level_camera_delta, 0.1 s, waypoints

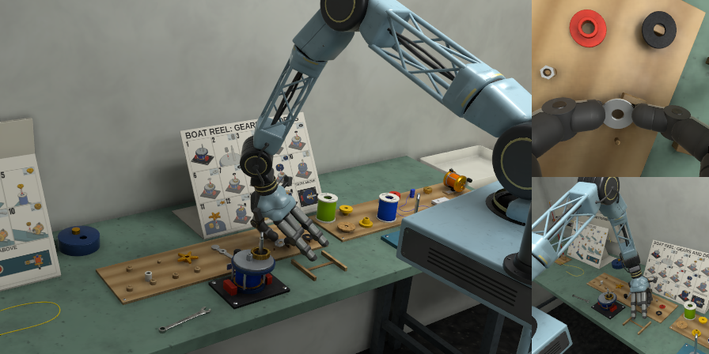R 106 912 1674, 30 94 17, 78 -14 -61, 22, tips 0 -25 158, 30 116 164, 0 20 160, -30 118 163. Base. Camera 926, 3 40 92, 100 -7 0

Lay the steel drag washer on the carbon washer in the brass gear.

R500494500500500500485t500502499i500495504m500495498r500493505 B500500500
